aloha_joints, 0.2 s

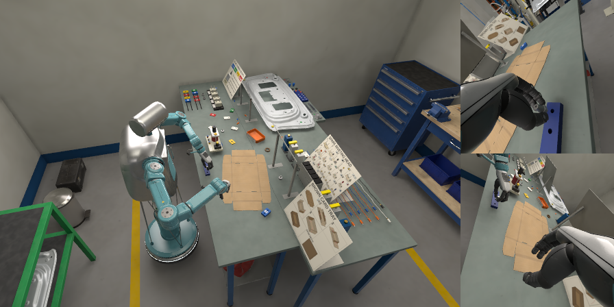R joints 75 84 -68 114 105 -60 -26, 413 -335 247, 0 0 -100, 62 78 0, 40, tips 15 19 124, 24 74 125, 7 74 125. L joints 56 44 -84 121 36 -54 34, 378 77 60, 0 0 -100, -65 76 0, 13, tips 15 -32 124, 24 -60 125, 6 -59 124. Torso joints 384. Base. Camera 213 -1251 1466, 18 70 -69, 97 -25 0
[0.978, 0.769, -1.463, 2.112, 0.636, -0.945, 0.589, 0.13, 0.015, -0.032, 0.124, 0.024, -0.060, 0.125, 0.006, -0.059, 0.124, 1.310, 1.469, -1.183, 1.990, 1.826, -1.042, -0.445, 0.42, 0.015, 0.019, 0.124, 0.024, 0.074, 0.125, 0.007, 0.074, 0.125, 0.384, 0.000, 0.000, 0.000]

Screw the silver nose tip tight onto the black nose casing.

[0.977, 0.834, -1.384, 2.202, 0.601, -1.075, 0.760, 0.01, 0.016, -0.040, 0.121, 0.023, -0.058, 0.124, 0.006, -0.056, 0.123, 1.309, 1.469, -1.184, 1.991, 1.826, -1.041, -0.445, 0.42, 0.015, 0.020, 0.124, 0.024, 0.074, 0.125, 0.007, 0.074, 0.125, 0.384, 0.000, 0.000, 0.000]
